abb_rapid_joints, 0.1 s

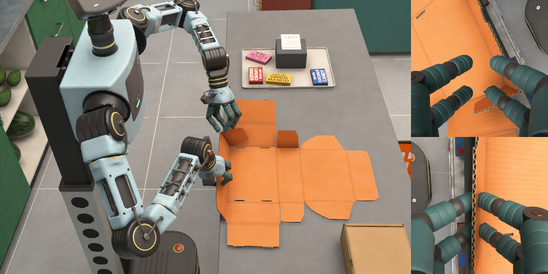R joints 21 48 -57 134 36 -74 65, 346 -75 916, 26 34 -90, 96 1 28, 0, tips 18 -9 128, 19 4 127, -19 5 127, -19 -8 128. L joints 60 59 -78 134 69 -63 41, 362 74 995, 14 -44 -89, -82 45 -35, 16, tips 18 18 129, 19 -14 128, -19 -15 128, -19 14 128. Torso joints 786. Base. Camera 405 -1112 2070, -7 73 -68, 100 4 -5
T_ROB_R: MoveAbsJ [20.5,48.1,-56.7,133.5,36.0,-74.0,65.2], vmax, fine, tool0;
T_ROB_R: g_MoveTo 0.0;
T_ROB_R: Set_thumb [18.5,-8.6,128.2];
T_ROB_R: Set_index [18.6,4.1,127.4];
T_ROB_R: Set_middle [-18.6,4.5,127.4];
T_ROB_R: Set_ring [-18.6,-7.8,128.1];
T_ROB_L: MoveAbsJ [60.2,58.7,-77.6,133.9,69.5,-63.1,41.3], vmax, fine, tool0;
T_ROB_L: g_MoveTo 15.7;
T_ROB_L: Set_thumb [18.1,17.5,128.7];
T_ROB_L: Set_index [18.6,-14.4,128.2];
T_ROB_L: Set_middle [-18.6,-14.9,128.2];
T_ROB_L: Set_ring [-18.6,14.3,128.4];
Set_torso [785.6];
Set_base [0.0,0.0,0.0];

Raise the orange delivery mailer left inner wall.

T_ROB_R: MoveAbsJ [20.5,48.1,-56.6,133.5,36.1,-73.9,65.2], vmax, fine, tool0;
T_ROB_R: Set_thumb [18.5,9.9,117.5];
T_ROB_R: Set_index [18.6,-22.7,108.3];
T_ROB_R: Set_middle [-18.6,-24.7,105.9];
T_ROB_R: Set_ring [-18.6,26.2,101.1];
T_ROB_L: MoveAbsJ [58.4,56.7,-78.5,135.1,68.8,-71.4,64.3], vmax, fine, tool0;
T_ROB_L: g_MoveTo 25.0;
T_ROB_L: Set_thumb [18.1,22.5,131.7];
T_ROB_L: Set_index [18.6,-22.4,131.2];
T_ROB_L: Set_middle [-18.6,-21.9,131.2];
T_ROB_L: Set_ring [-18.6,22.3,131.4];
Set_base [0.0,0.1,0.0];
